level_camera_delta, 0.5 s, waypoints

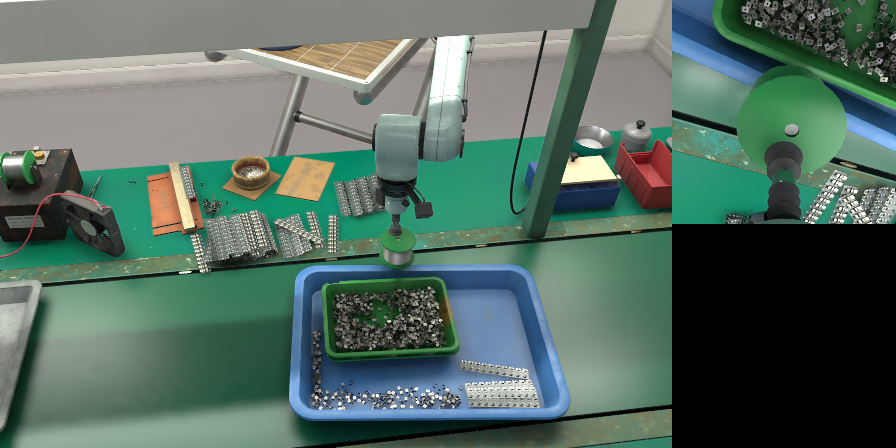R 109 841 871, 3 99 -12, -77 -5 -63, 0. Camera 956, 0 69 73, 100 0 0

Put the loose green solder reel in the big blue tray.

R621513429497473499500
